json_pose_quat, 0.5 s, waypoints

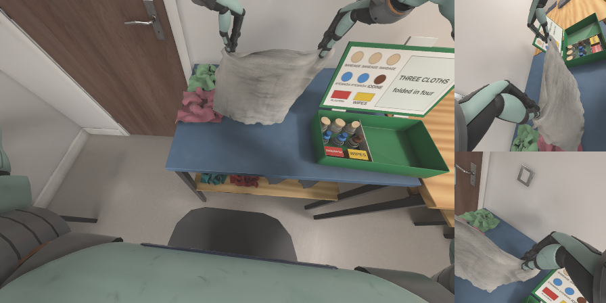R 536 -180 1128, 1 26 -97, 100 -2 0, 0, tips 10 36 105, 19 41 105, 1 41 107. L 539 42 1127, 0 0 -100, -69 72 0, 0, tips 14 -36 104, 18 -42 106, 3 -39 105. Base. Head 6 54. Camera 134 7 1341, 46 6 -88, 10 -99 -1
{"right": {"position": [0.536, -0.180, 1.128], "rotation": [0.091, -0.707, -0.695, -0.094], "gripper": 0.000, "thumb": [0.010, 0.036, 0.105], "index": [0.019, 0.041, 0.105], "middle": [0.001, 0.041, 0.107]}, "left": {"position": [0.539, 0.042, 1.127], "rotation": [0.002, 0.374, -0.927, -0.002], "gripper": 0.000, "thumb": [0.014, -0.036, 0.104], "index": [0.018, -0.042, 0.106], "middle": [0.003, -0.039, 0.105]}, "base": [0.000, 0.000, 0.000], "head": [0.101, 0.949]}

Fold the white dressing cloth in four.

{"right": {"position": [0.560, -0.193, 1.127], "rotation": [0.070, -0.708, -0.696, -0.095], "thumb": [0.015, 0.062, 0.094], "index": [0.015, 0.025, 0.097], "middle": [0.004, 0.031, 0.101]}, "left": {"position": [0.564, 0.025, 1.126], "rotation": [-0.006, 0.374, -0.927, 0.013], "thumb": [0.016, -0.061, 0.091], "index": [0.016, -0.023, 0.095], "middle": [0.005, -0.031, 0.100]}}
